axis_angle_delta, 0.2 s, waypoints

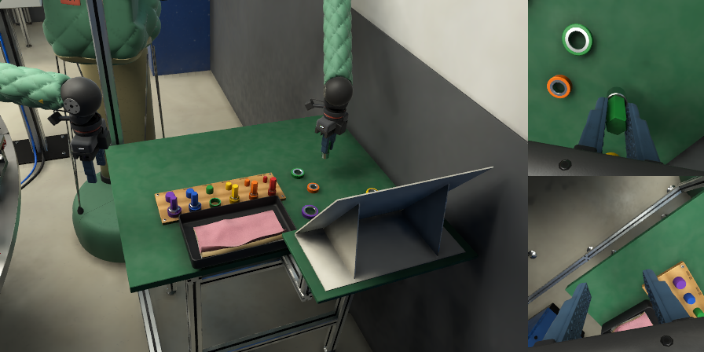R 776 136 1012, 0 0 -100, -99 12 0, 59. L 504 796 890, 0 0 -100, -69 73 0, 20. Base. Camera 1693 438 1771, -76 10 -64, 7 99 7

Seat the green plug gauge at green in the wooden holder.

right position: 0.0 0.0 0.0
left position: 1.0 -2.1 1.9; rotation: -0.66 0.71 -0.24 0.1; gripper: 1.1
base: 0.0 0.0 0.0
